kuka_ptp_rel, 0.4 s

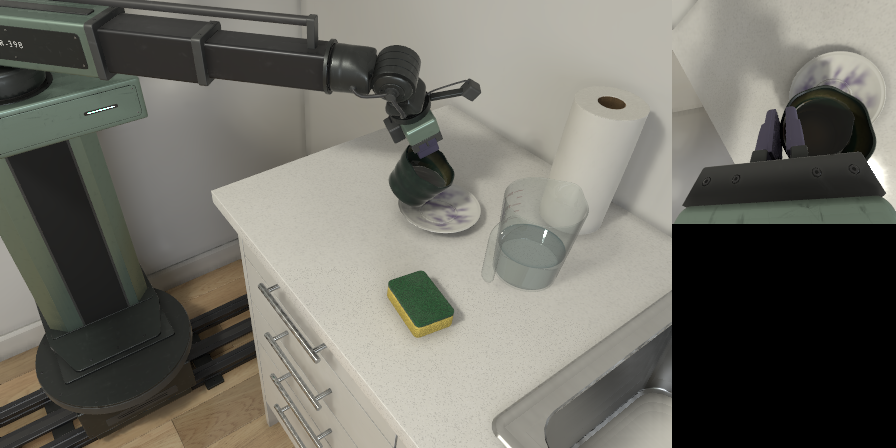R joints -43 156 176 23 -73 148, 581 583 114, -4 48 -88, 94 -28 -19, 9. Torso joints 715. Base. Camera 1183 -9 650, -63 42 -66, 55 83 0

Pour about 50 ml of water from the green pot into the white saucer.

PTP_REL {A1 0.27, A2 19.1, A3 19.0, A4 0.15, A5 -7.83, A6 2.86}
GRIP(6.3)
SET_torso({t1 -1.1})
